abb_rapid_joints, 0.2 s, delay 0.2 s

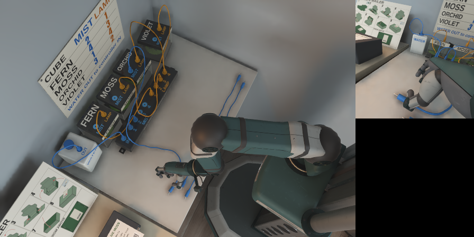R joints -34 67 128 -68 38, 414 277 37, 8 51 -86, 99 6 14, 28, tips 16 17 108, 16 75 108, 6 44 74. Torso joints 725. Base. Camera 253 470 1361, 19 -31 -93, -83 -56 2
MoveAbsJ [-33.8,67.2,127.7,-67.8,38.4], vmax, fine, tool0;
g_MoveTo 27.7;
Set_thumb [16.2,16.6,108.1];
Set_index [16.3,74.9,108.2];
Set_middle [6.3,43.7,74.5];
Set_torso [724.8];
Set_base [0.0,0.0,0.0];

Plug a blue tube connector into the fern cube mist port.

MoveAbsJ [-32.8,65.9,131.1,-67.1,41.9], vmax, fine, tool0;
g_MoveTo 17.1;
Set_thumb [17.3,23.1,107.0];
Set_index [17.6,67.2,107.9];
Set_middle [6.3,43.8,74.5];
